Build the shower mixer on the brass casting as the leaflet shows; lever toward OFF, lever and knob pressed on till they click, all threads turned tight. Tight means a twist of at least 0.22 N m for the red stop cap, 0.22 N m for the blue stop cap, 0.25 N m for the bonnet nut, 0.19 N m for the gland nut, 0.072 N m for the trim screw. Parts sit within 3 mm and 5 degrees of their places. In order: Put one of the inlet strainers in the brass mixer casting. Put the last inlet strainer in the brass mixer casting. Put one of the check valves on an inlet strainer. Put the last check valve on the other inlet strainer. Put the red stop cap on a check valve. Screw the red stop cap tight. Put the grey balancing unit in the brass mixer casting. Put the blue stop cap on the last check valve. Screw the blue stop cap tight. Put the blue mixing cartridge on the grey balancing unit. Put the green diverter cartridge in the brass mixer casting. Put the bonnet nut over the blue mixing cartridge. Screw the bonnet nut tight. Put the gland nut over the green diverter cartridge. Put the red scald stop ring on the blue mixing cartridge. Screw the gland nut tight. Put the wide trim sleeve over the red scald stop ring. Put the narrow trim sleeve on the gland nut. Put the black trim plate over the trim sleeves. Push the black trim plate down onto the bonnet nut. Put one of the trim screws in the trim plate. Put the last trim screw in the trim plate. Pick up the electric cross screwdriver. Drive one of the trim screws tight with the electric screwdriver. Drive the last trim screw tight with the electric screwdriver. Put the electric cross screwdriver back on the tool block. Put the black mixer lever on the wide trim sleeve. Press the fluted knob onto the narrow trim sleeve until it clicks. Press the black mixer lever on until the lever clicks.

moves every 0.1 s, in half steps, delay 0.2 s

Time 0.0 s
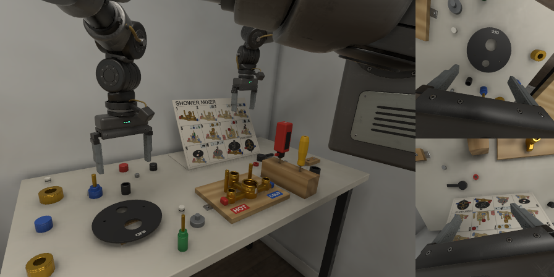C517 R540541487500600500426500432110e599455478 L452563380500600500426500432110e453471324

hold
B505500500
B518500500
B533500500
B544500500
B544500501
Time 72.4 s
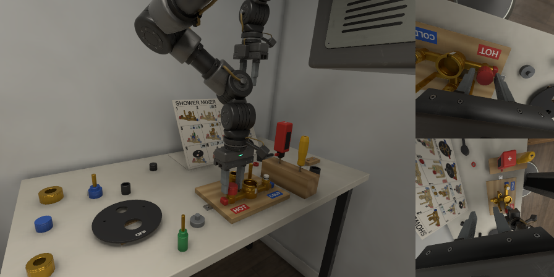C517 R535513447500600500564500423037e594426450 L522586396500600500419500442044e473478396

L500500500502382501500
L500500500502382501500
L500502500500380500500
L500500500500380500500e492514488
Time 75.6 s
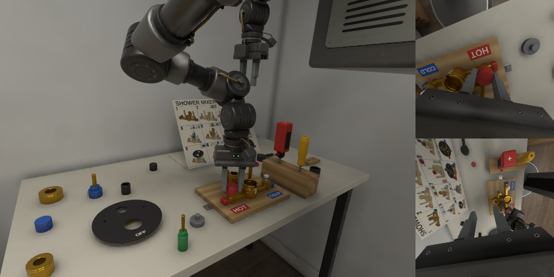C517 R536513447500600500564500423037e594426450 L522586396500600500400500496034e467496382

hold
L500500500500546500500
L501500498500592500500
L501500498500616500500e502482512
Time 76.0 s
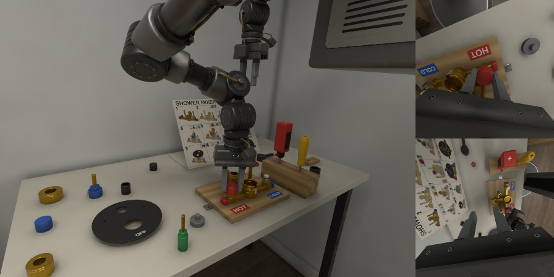C517 R536513447500600500564500423037e594426450 L522586396500600500400500498034e467495383

L501500498500618500500
L500500500500620500500
L500500500500620500500
L500500500500620500500e506480518
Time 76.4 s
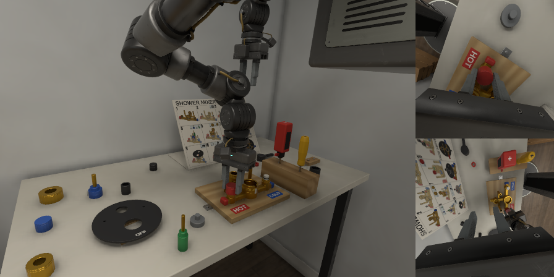C517 R536513447500600500564500423037e594426450 L522586396500600500427500569034e467492385

L500500500500620500500
L500500500500620500500
L500500500500618500500
L500500500500618500500e510478517
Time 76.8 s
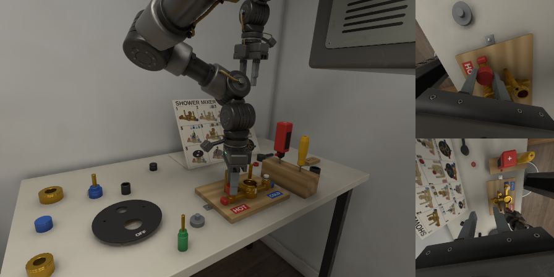C517 R536513447500600500564500423037e594426450 L522586396501600500501500600034e468489388

L500500500500620500500
L500500500500620500500
L500500500500620500500
L500500500500620500500
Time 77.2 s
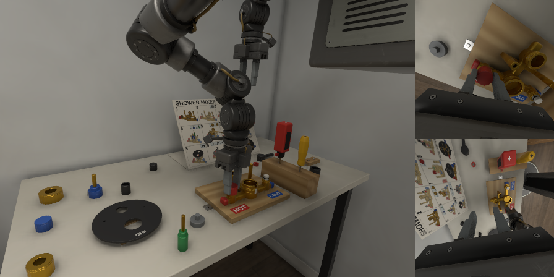C517 R536513447500600500564500423037e594426450 L522586396500600500574500568034e469485390

L500500500500620500500e504494506
L500500500502620501500
L500500500502618501500e501504498
L500500500500620500500e499506497
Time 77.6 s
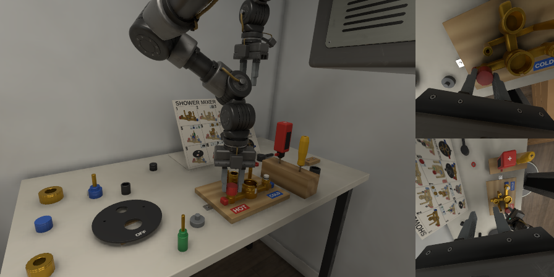C517 R536513447500600500564500423037e594426450 L522586396500600499600500492034e470482393

L500500500500620500500
L500500500500622500500e501498503
L500500500500464500500e499502497
L500500500500418500500
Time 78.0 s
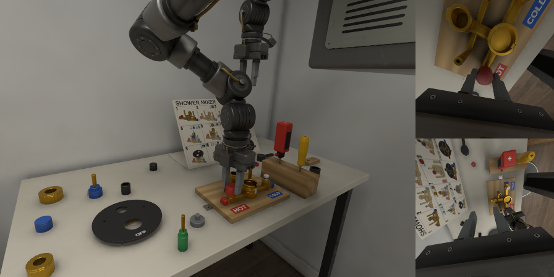C517 R536513447500600500564500423037e594426450 L522587396500600500564500423034e470483393

hold
hold
hold
L502500501500516500500
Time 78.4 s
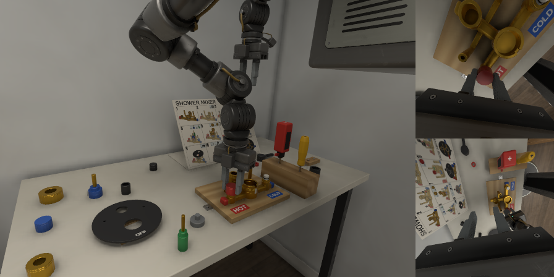C517 R536513447500600500564500423037e594426450 L522587396500600499581500442034e470483392

L502500501501534498500
L502500501501544498500
L502500501501544498500
L502500501501530498500
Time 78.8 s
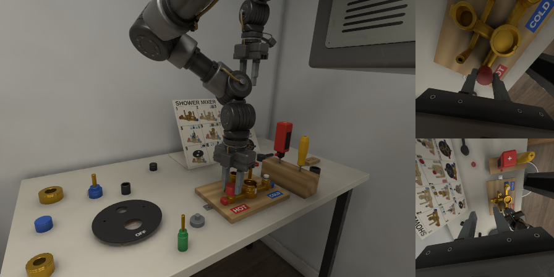C517 R535513447500600500564500423037e594426450 L522587396500600500573500432034e471483393

L502500501500516500500
hold
hold
L502500501500502500510
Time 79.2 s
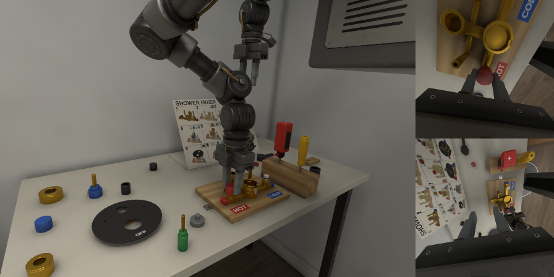C517 R535513447500600500564500423037e594426450 L522587396500600500562500421034e471482393

hold
hold
hold
L499496497
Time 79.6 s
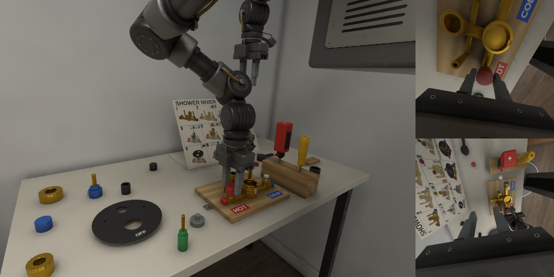C517 R535513447500600500564500423037e594426450 L522587396500600500561500421038e471482393

L499478497
L493460495500500500495
L468460474500502500500
L437474448500504500493e427490437
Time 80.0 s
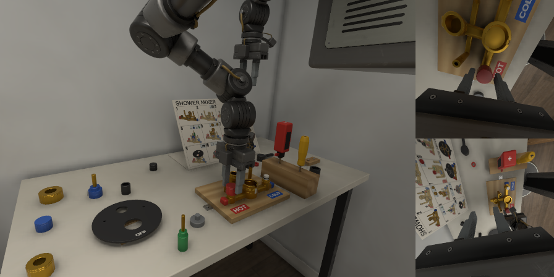C517 R536513447500600500564500423037e594426450 L522584396500600500561500421044e471481393

L413494427500506500500e406504404
L409512423500506500497e409512391
L417528429500504500500e422524385
L434536444500504500500e442532394
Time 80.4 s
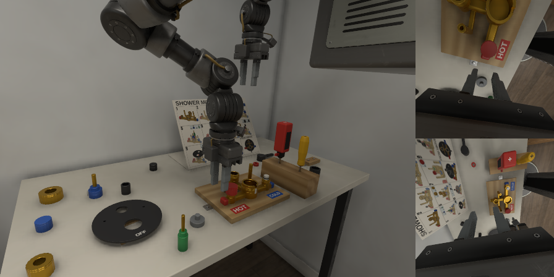C517 R536513447500600500564500423037e594426450 L509580386500600500558500419029e459478383

L462536467
L486532488
L500520500
hold
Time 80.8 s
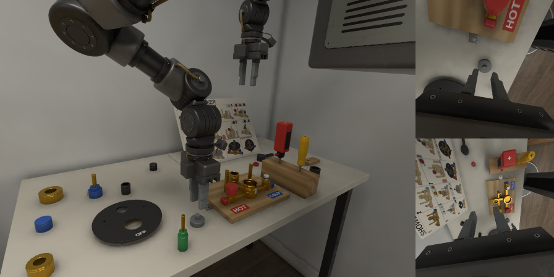C517 R535513447500600500564500423037e594426450 L498586376500600500557500418029e447483363

hold
hold
hold
hold
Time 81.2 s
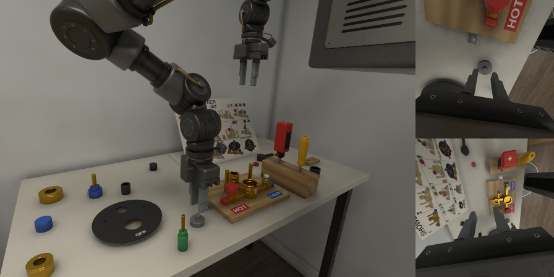C517 R536513447500600500564500423037e594426450 L498588376500600500557500418029e447484363

L502514501
L503528499
L501534498
L498528499
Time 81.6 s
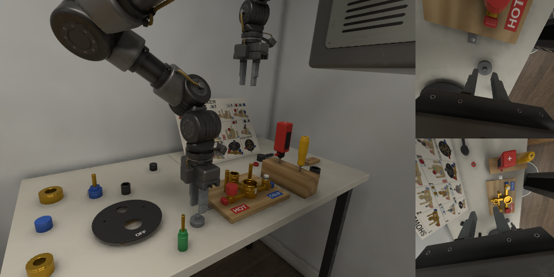C517 R536513447500600500564500423037e594426450 L498589376500600500557500418029e447485363

L498516499
hold
hold
L502498501500500500481
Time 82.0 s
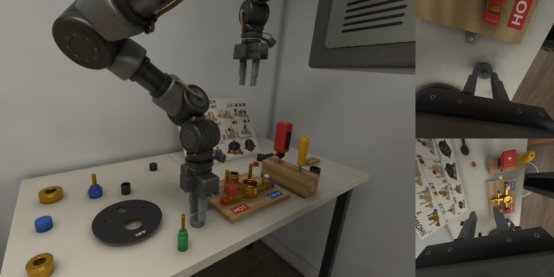C517 R535513447500600500564500423037e594426450 L498595376500600500557500418029e448489362

hold
hold
L500500500
hold
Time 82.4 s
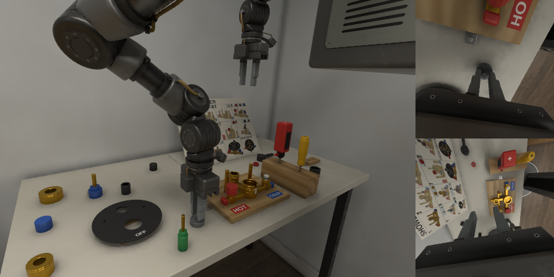C517 R536513447500600500564500423037e594426450 L498594376500600500557500418018e448489362

hold
L500484500500500500497
L504464502
L514436512
L529420523
L547420537
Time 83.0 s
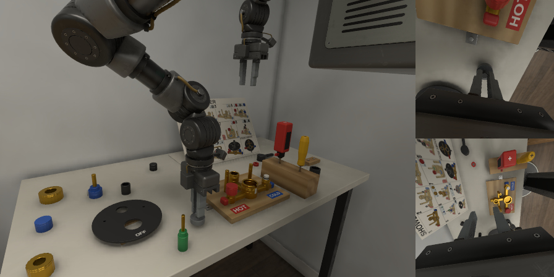C517 R535513447500600500564500423037e594426450 L498593376500600500557500418013e448487362

L562434548e550460594
L573450559e565466603
L580460564
L582472562
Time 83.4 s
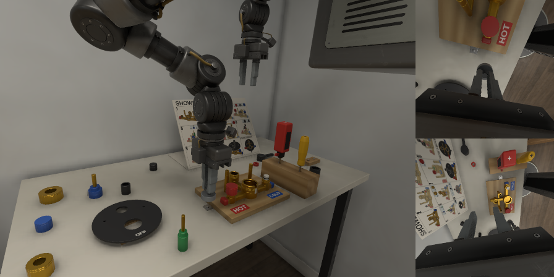C517 R535513447500600500564500423037e594426450 L506577382501600500557500418013e452479374

L584478563
L584484563
L582492562
L569510553
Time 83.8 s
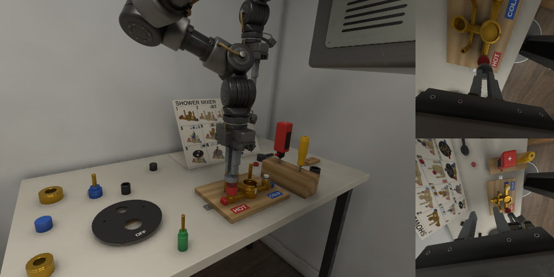C517 R536513447500600500564500423037e594426450 L522570395500600500557500418013e467475393

L552524541
L528530522
L508526508
L499516497
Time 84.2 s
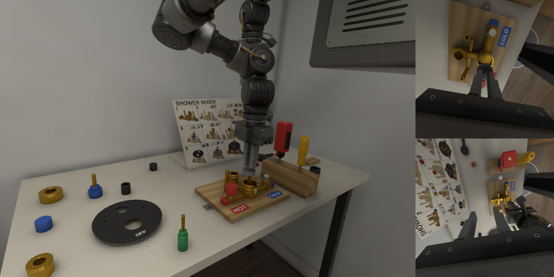C517 R536513447500600500564500423037e594426450 L536572406500600499557499418013e481476402

hold
hold
hold
hold
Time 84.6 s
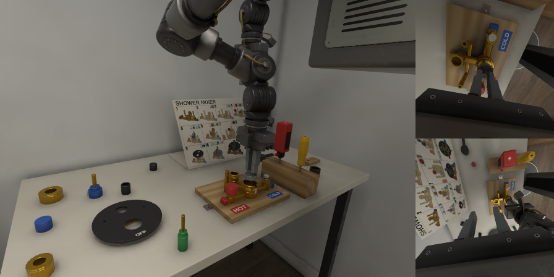C517 R535513447500600500564500423037e594426450 L537575407500600500557500418013e483479402

L500504500
L500510500
L500514500
L502512501
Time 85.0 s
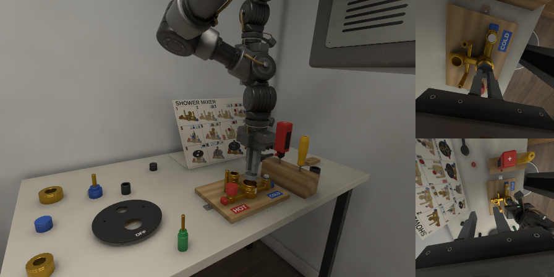C517 R536513447500600500564500423037e594426450 L537575407500600500557500418013e483479402

L502512501
L502512501
L500512500
L500512500
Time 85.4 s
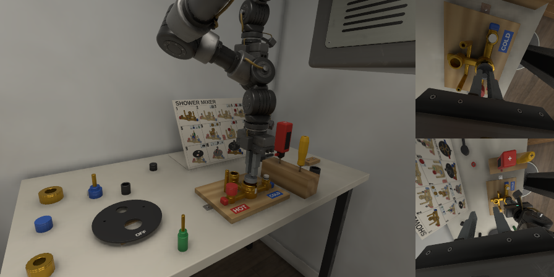C517 R536513447500600500564500423037e594426450 L538578407500600500557500417013e483481402

L500500500
hold
hold
hold
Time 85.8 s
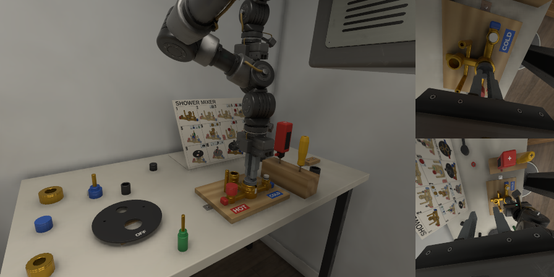C517 R535513447500600500564500423037e594426450 L537579407500600500557500418013e484482401

hold
hold
L498486499
L500474500499500502500
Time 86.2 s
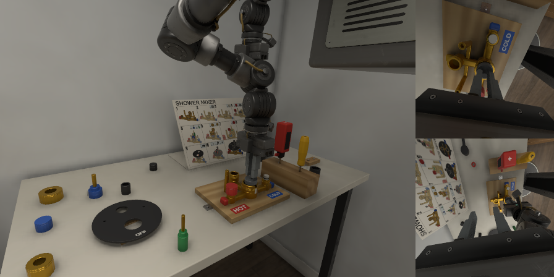C517 R536513447500600500564500423037e594426450 L538579407500600500557500418013e484482401

L500474500496500509500
L501484498492500514500e540470530
L501492498493500512500e542470528
L500498500494500508500e531478519
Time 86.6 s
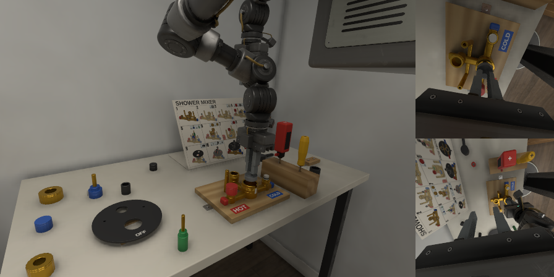C517 R535513447500600500564500423037e594426450 L537576407498600499557500418013e485479403

hold
hold
hold
hold
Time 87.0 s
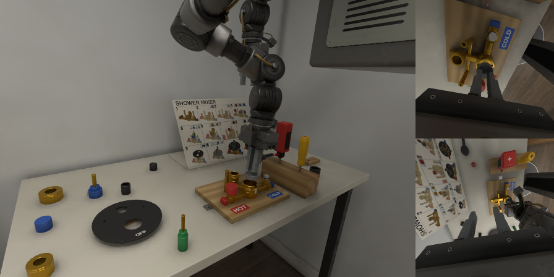C517 R536513447500600500564500423037e594426450 L537575407492600495556500417013e491475407

hold
L503504499
L503508499
L500512500
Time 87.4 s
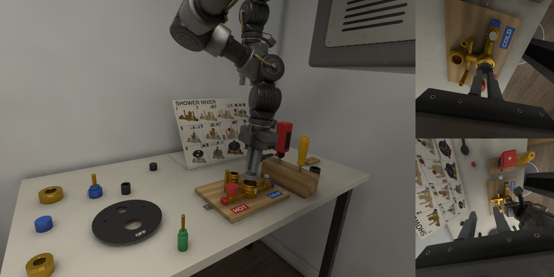C517 R535513447500600500564500423037e594426450 L537575407492600495556500417013e491475407

L500512500
L500512500
L502512501
L500512500
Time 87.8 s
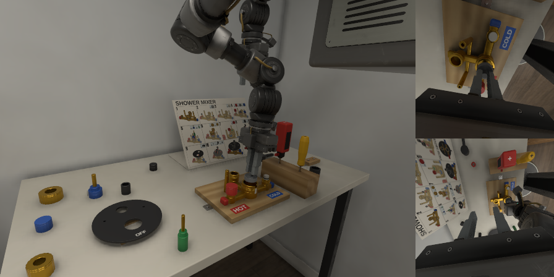C517 R536513447500600500564500423037e594426450 L537577407492600495557500417013e491477407

L500512500
L501512498
L501512498
L500512500
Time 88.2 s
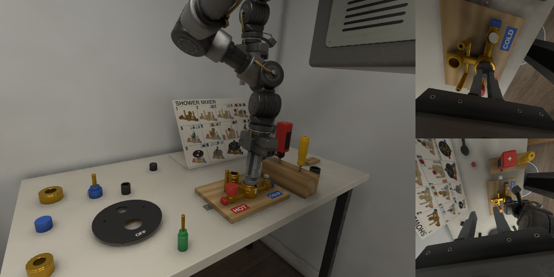C517 R536513447500600500564500423037e594426450 L537579407492600495556500417013e492479406

L500512500
L500512500
L500512500
L500510500
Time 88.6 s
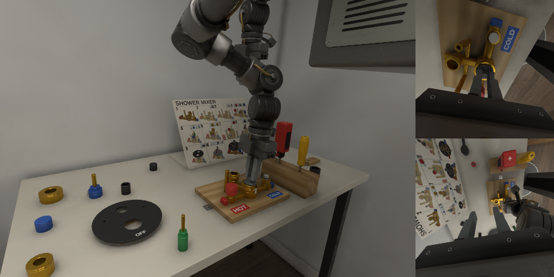C517 R536513447500600500564500423037e594426450 L537582407492600495556500417013e492481406

L500506500
hold
L502500501
hold
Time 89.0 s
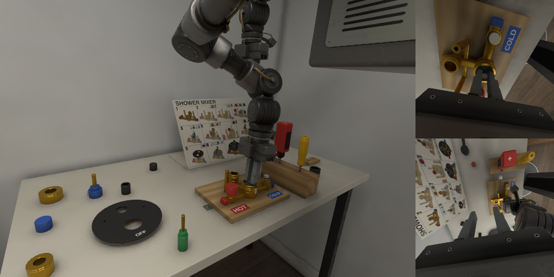C517 R536513447500600500564500423037e594426450 L537584407492600495556500417013e492482406

hold
L500500500500500500507
hold
hold
hold
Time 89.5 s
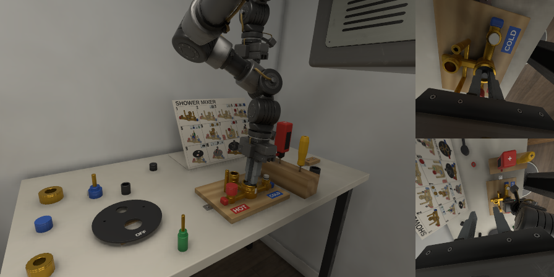C517 R536513447500600500564500423037e594426450 L538584407492600495556500417020e492482406

L498488499
L496468498500498500500
L475452492500488500503
L441448480500470500500
L408458470501454498505
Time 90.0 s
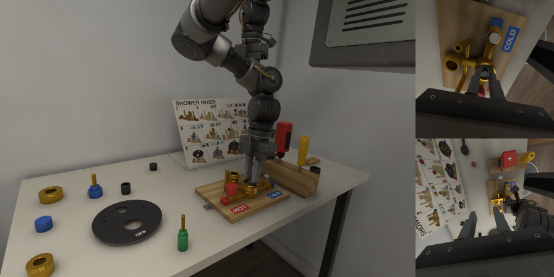C517 R536513447500600500564500423037e594426450 L537582407492600495557500418020e492480406

L389478465501444498500e384472436
L385496463501442498503
L383506464503440499500
L386508466503442499500
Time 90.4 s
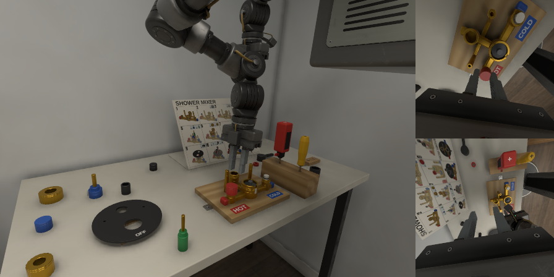C517 R536513447500600500564500423037e594426450 L525574403494600494573500432025e474474398

L388510466503442499500
L385508465502442501505
L386508466502442501500
L385510465503442499500e440488395
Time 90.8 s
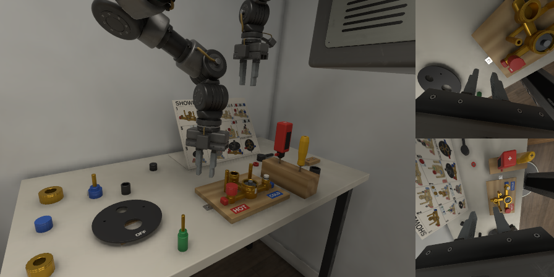C517 R536513447500600500564500423037e594426450 L499575395498600494596500472028e454473379

L385510465503442499500e448486396
L385508465502442501505e457488400
L384508467502440501500e467490408
L386508468504442502500e474490416
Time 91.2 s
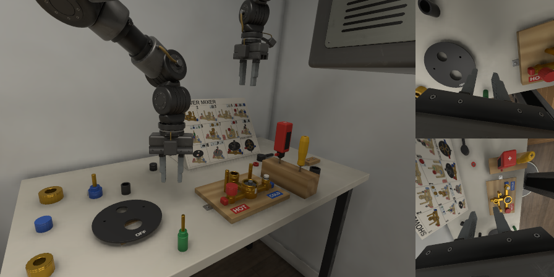C517 R535513447500600500564500423037e594426450 L476577388501600495599500512033e441470358

L386508466504442502500
L385508465503442503505
L385510465501442503500
L386510468501442503503
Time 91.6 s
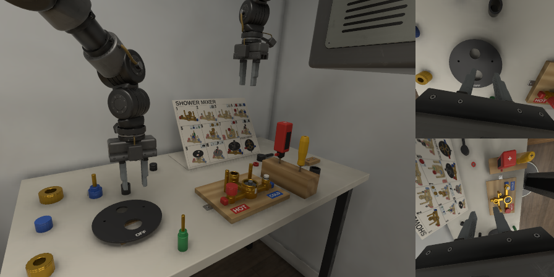C517 R536513447500600500564500423037e594426450 L456578382502600497589500546038e435469340

L386508468501442503500
L385508465501442503500
L384508467501442503500
L390516467501446503504
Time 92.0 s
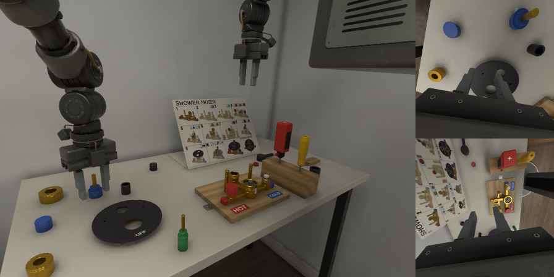C517 R535513447500600500564500423037e594426450 L430581374502600498559500580046e434469330

L406524472501452503500e506522518
L435532479500466504500
L466534492
L494526500499496502500
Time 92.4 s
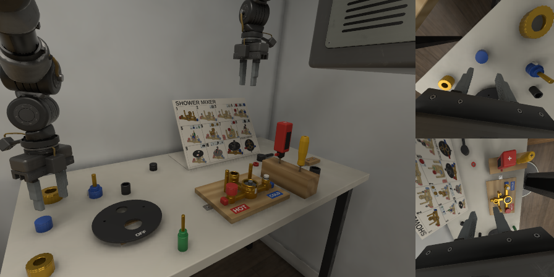C517 R535513447500600500564500423037e594426450 L408584368501600500526500597050e435473330

hold
hold
hold
L500500500
